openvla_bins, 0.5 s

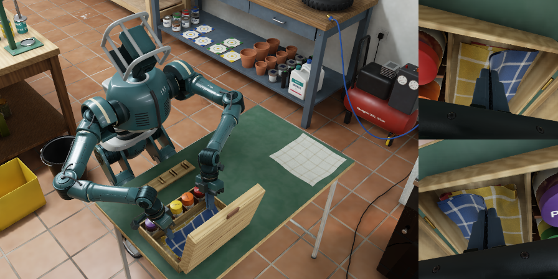R -143 349 1549, 32 74 59, -62 -30 72, 2. L 3 258 1652, 1 92 38, 70 26 -66, 2. Base. Camera 1333, 0 -76 -65

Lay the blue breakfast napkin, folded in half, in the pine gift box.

119 127 140 132 125 130 11 119 128 140 131 127 131 0 128 128 128
